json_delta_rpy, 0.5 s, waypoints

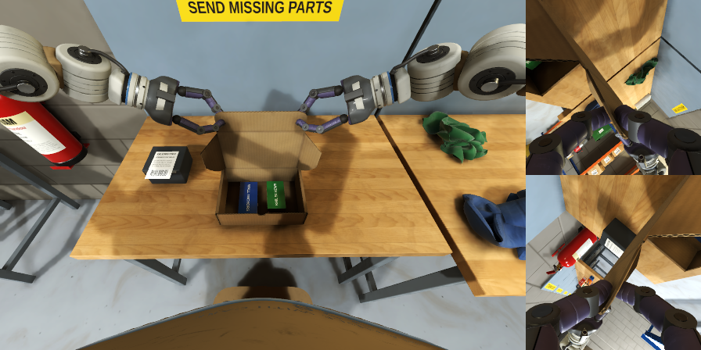R 477 -89 275, 20 82 -53, -79 -19 -59, 0, tips 0 -9 146, 0 7 146. L 475 100 275, 22 -82 -53, 80 -17 58, 0, tips 0 9 145, 0 -7 146. Base. Head 0 53. Camera 96 0 559, 60 0 -80, 0 -100 0

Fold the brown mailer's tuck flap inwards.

{"right": {"position": {"x": -20.3, "y": -0.5, "z": -15.9}, "rotation": {"roll": 0.2, "pitch": -29.6, "yaw": -0.1}, "thumb": {"thumb_x": 0.0, "thumb_y": 11.0, "thumb_z": -4.8}, "index": {"index_x": 0.0, "index_y": -14.7, "index_z": -6.9}}, "left": {"position": {"x": -20.0, "y": 0.3, "z": -16.0}, "rotation": {"roll": 0.6, "pitch": -29.9, "yaw": -0.1}, "thumb": {"thumb_x": 0.0, "thumb_y": -9.9, "thumb_z": -4.8}, "index": {"index_x": 0.0, "index_y": 14.5, "index_z": -6.9}}}
